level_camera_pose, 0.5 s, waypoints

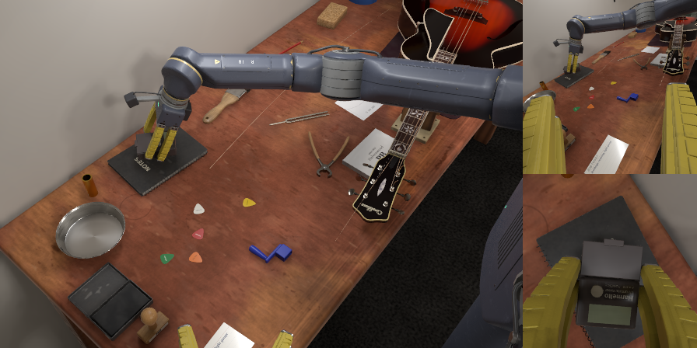R -266 912 868, -43 90 -8, -18 0 98, 66. L -35 698 290, 4 18 98, 100 5 -5, 110. Camera 972, 0 76 65, 100 0 0
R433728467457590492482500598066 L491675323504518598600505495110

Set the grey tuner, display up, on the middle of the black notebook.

R433735467457590492482500598093
